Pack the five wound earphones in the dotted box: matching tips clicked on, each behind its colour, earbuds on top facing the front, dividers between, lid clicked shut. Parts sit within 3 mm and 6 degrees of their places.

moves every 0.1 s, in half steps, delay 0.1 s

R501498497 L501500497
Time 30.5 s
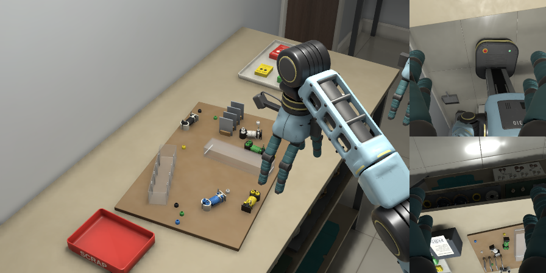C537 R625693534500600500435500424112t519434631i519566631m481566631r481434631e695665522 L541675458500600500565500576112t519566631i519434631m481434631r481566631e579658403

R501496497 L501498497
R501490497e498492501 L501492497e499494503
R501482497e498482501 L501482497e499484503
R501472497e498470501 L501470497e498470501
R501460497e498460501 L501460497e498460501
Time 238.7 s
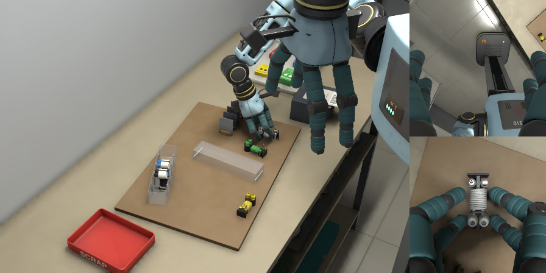C537 R545749583542591496491500400024t519479631i519520631m481522631r481479631e571642597 L531600398500600500469500595112t519566631i519434631m481434631r481566631e598583401

hold
R504492499
R508484499
R514472497499500504500
R523464499501500510500
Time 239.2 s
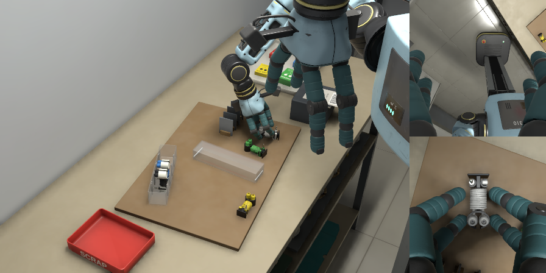C537 R545748583542591496491500400025t519479631i519520631m481522631r481479631e572641597 L531600398500600500469500595112t519566631i519434631m481434631r481566631e598583401

R533462497503500527500
R544464498504500545500e597430508
R549476496507500565500e616418499
R551484496508500580500e625420488
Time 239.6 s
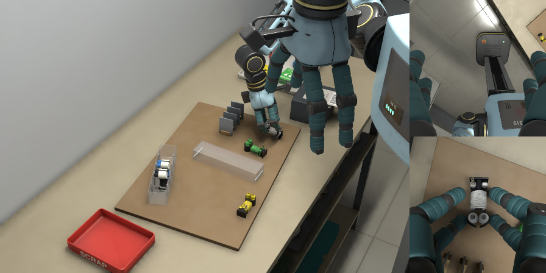C537 R549743583527596499492501400025t519479631i519520631m481522631r481479631e581634599 L531600398500600500469500595112t519566631i519434631m481434631r481566631e598583401

R550492492505500585500e630440480
R548494486503498579500e647472474
R548496480500498557500e626492475
R549496482496498527500e573492480
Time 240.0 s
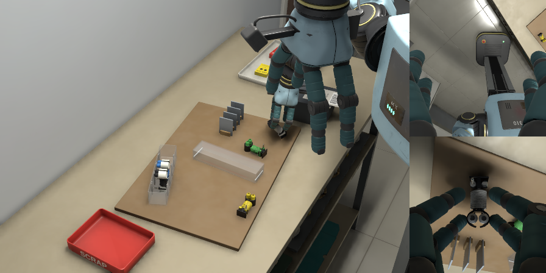C537 R556742584484599504491502400025t519479631i519520631m481522631r481479631e601624597 L531600398500600500469500595112t519566631i519434631m481434631r481566631e598583401

R549494488496500487500e483468493
R544492494496500455500e413452504
R534492495496500444500
R525494492496500449500
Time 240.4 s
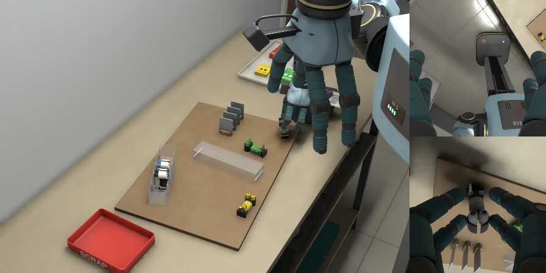C537 R563740582489599502492501400025t519479631i519520631m481522631r481479631e606620595 L532600398500600500469500595112t519566631i519434631m481434631r481566631e598583401

R516496492495500466500
hold
hold
hold
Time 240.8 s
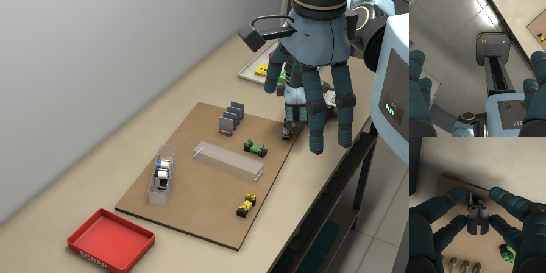C537 R566740581508600499492500400025t519479631i519520631m481522631r481479631e595617595 L531600398500600500469500595112t519566631i519434631m481434631r481566631e598583401

hold
hold
hold
hold
